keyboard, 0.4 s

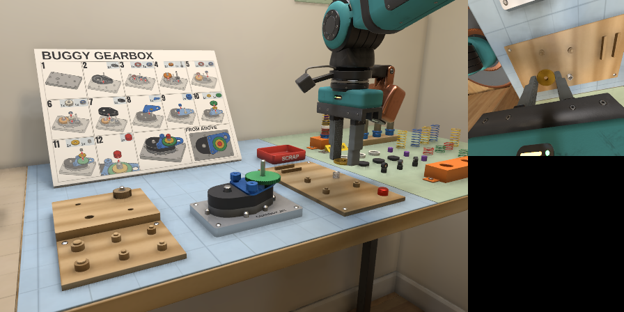R 200 171 639, 1 100 0, -46 0 89, 34. Camera 1044, 0 26 97, 100 0 0

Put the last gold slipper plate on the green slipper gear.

> a74 r22 s37 x10
